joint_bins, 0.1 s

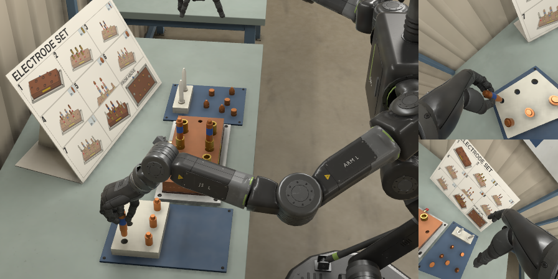R joints 87 49 -53 92 -116 95 -146, 550 -289 321, 0 0 -100, 100 0 0, 96, tips 15 -12 123, 24 105 124, 6 106 125, -10 40 66, -22 39 59. L joints 68 37 -52 58 53 -63 13, 673 348 104, 0 0 -100, -100 0 0, 11, tips 15 -33 124, 24 -60 126, 6 -58 125, -10 -40 59, -21 -40 53. Torso joints 330. Base. Camera 359 1396 1192, 8 -78 -62, -99 -10 0

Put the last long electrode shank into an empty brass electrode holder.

128 128 128 128 128 128 128 255 128 128 128 128 128 128 128 128 128 128 128 128 128 128 128 130 128 128 141 125 118 139 0 128 127 128 128 128 128 128 128 128 128 128 128 128 128 128 128 128 128 128
